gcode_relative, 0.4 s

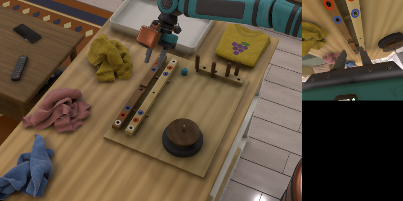R 897 -211 128, 24 53 -81, -91 41 0, 40. Camera 788 1028 1348, 6 -65 -76, -99 -11 2

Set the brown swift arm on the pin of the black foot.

G91 G1 X8.9 Y0.9 Z-25.7 A0.7 B-0.6 C1.8 S39.9
